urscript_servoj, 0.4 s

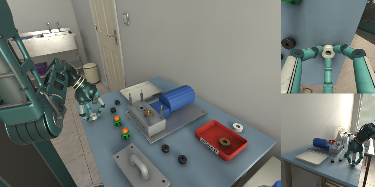R joints -113 -6 109 -41 -104 -95, 45 265 20, 0 0 -100, -96 -30 0, 28, tips 0 -22 152, 20 12 152, -18 11 152. Torso joints 781. Base. Camera 363 -206 435, -16 84 -52, 99 14 -6
servoj([-1.9681, -0.0960, 1.9071, -0.7179, -1.8153, -1.6523])
rq_move(207)
set_thumb([0.000, -0.022, 0.152])
set_index([0.020, 0.012, 0.152])
set_middle([-0.018, 0.011, 0.152])
set_torso([0.781])
set_base([0.000, 0.000, 0.0000])

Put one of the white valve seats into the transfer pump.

servoj([-1.9265, -0.0811, 2.0639, -0.7483, -1.9167, -1.8028])
rq_move(233)
set_thumb([0.000, -0.009, 0.146])
set_index([0.005, 0.003, 0.145])
set_middle([-0.002, 0.001, 0.143])
set_base([0.000, 0.000, -0.0002])
